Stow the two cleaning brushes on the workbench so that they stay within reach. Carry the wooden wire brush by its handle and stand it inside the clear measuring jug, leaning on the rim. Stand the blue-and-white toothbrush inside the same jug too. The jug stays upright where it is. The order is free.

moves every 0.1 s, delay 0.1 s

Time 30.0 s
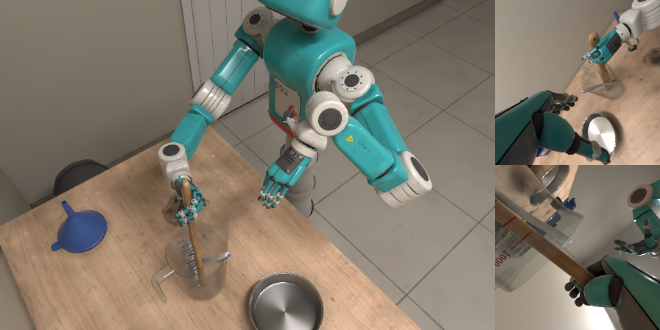C550 R472652343474500403595481475000t509541573i513527580m504523576r495519572l481553573e478653431 L515636352500600500578500563063t510508581i514431582m503430583r492430580l481431568e570633356

Rt500496501i500502499m500505501r499505502l500503500
Rt499486505i501511500m499517505r498515505l500507499
Rt500462509i502527502m499527507r498537506l500511496
Rt500450508i502532504m500533509r497532506l501508497
Rt501441506i503530505m499531510r498524503l500510495
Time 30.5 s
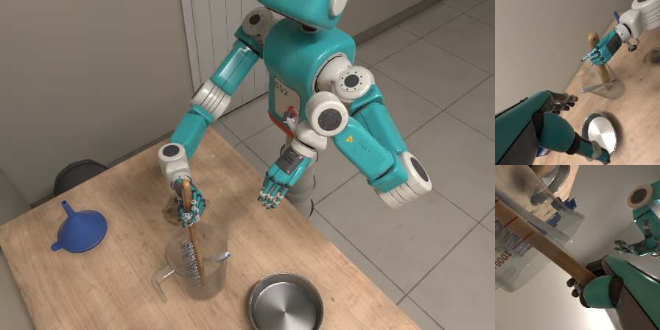C550 R472652342474500403595481475000t510533576i515538580m503531576r491549580l482563571e478653431 L515636352500600500578500563063t510508581i514431582m503430583r492430580l481431568e570633356

Rt501454503i500522502r500510501l500506497
Rt500494499m500511500r501505500
R502498509t499511502i498501500m500506500
R506496521t499513502l500499501
R509495534l500497502
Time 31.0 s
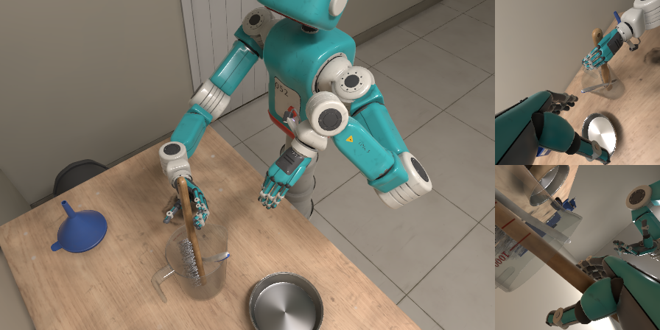C550 R473652346474500403595481475051t510499582i514560582m503559583r492560580l481568568e476656435 L516636352500600500578500563063t510508581i514431582m503430583r492430580l481431568e570633356

R513495544l500495503
R513496550l500494503
R512498553e481501550
R510499551
R508499548
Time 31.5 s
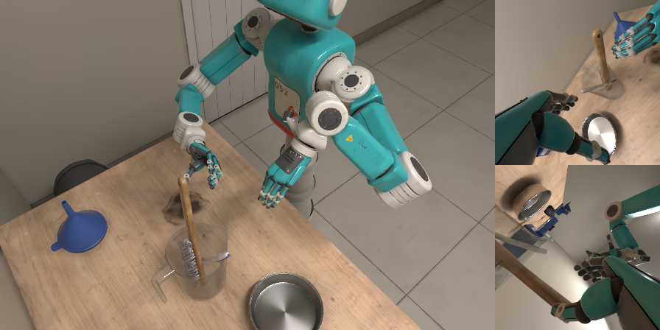C550 R478651371474500403595481474048t510502582i514560583m503559583r492560580l481562571e466659461 L515636352500600500578500563063t510508581i514431582m503430583r492430580l481431568e570633356

R505498543
R503499536
R501499525
R501499512
hold
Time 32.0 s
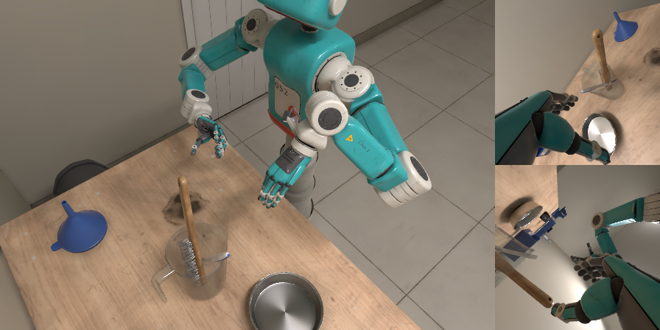C550 R479651386474500403595481475048t510502582i514560583m503559583r492560580l481561571e466659476 L515636352500600500578500563063t510508581i514431582m503430583r492430580l481431568e570634356

hold
hold
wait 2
R500499501
R500499500
hold
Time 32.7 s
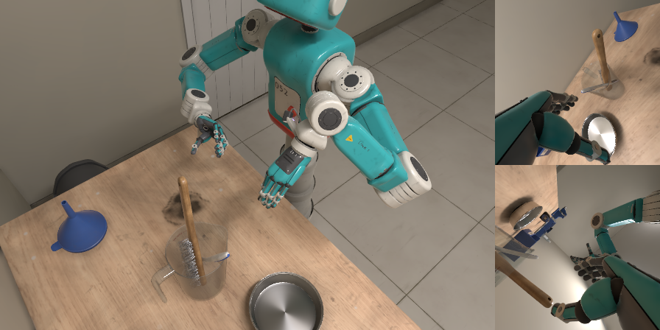C550 R479651386474500403595481475048t510502582i514560583m503559583r492560580l481561571e466659476 L515636352500600500578500563063t510508581i514431582m503430583r492430580l481431568e570634356

hold
hold
hold
hold
hold
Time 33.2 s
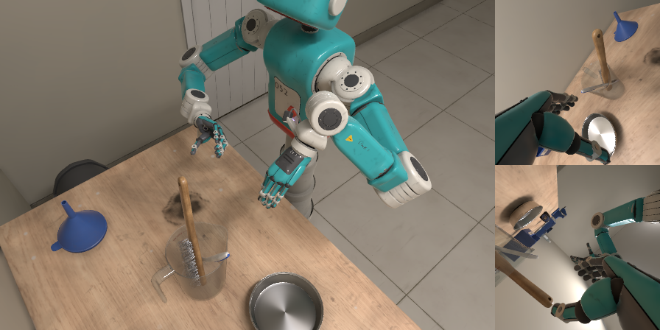C550 R479651386474500403595481475048t510502582i514560583m503559583r492560580l481561571e466659476 L515636352500600500578500563063t510508581i514431582m503430583r492430580l481431568e570634356

hold
hold
hold
hold
hold
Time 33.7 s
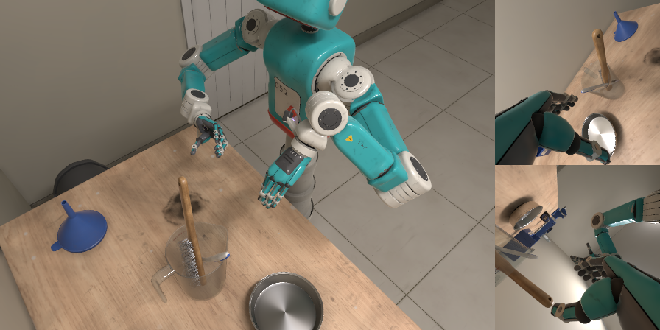C550 R479651386474500403595481475048t510502582i514560583m503559583r492560580l481561571e466659476 L515636352500600500578500563063t510508581i514431582m503430583r492430580l481431568e570634356

done
